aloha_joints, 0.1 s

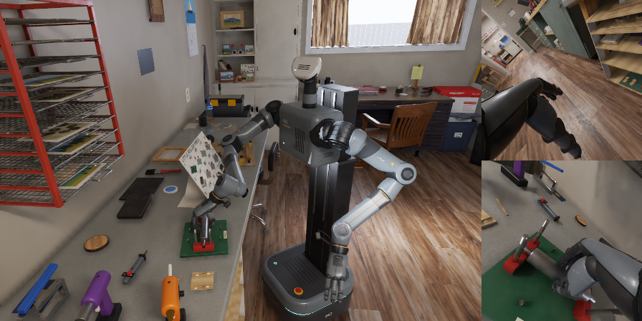R joints 63 16 -77 79 28 -85 100, 616 69 799, 1 1 -100, 94 -34 0, 26, tips 17 26 124, 25 68 125, 6 68 124, -14 67 121. L joints -53 37 -9 116 -21 -43 84, 240 435 633, 0 0 -100, -71 -70 1, 96, tips 17 13 122, 29 -106 123, 6 -107 125, -18 -107 121. Torso joints 604. Base. Camera 902 1078 1568, -38 -83 -41, -90 43 -4
[-0.918, 0.640, -0.162, 2.025, -0.366, -0.744, 1.462, 1.00, 0.017, 0.013, 0.122, 0.029, -0.106, 0.123, 0.006, -0.107, 0.125, -0.018, -0.107, 0.121, 1.096, 0.275, -1.339, 1.373, 0.481, -1.478, 1.742, 0.27, 0.017, 0.026, 0.124, 0.025, 0.068, 0.125, 0.006, 0.068, 0.124, -0.014, 0.067, 0.121, 0.604, 0.000, 0.000, 0.000]

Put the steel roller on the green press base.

[-0.920, 0.639, -0.162, 2.026, -0.369, -0.741, 1.463, 1.00, 0.017, 0.013, 0.122, 0.029, -0.106, 0.123, 0.006, -0.107, 0.125, -0.018, -0.107, 0.121, 1.091, 0.275, -1.340, 1.374, 0.475, -1.477, 1.746, 0.11, 0.020, 0.058, 0.112, 0.024, 0.050, 0.119, 0.006, 0.059, 0.121, -0.014, 0.062, 0.119, 0.604, 0.000, 0.000, 0.000]
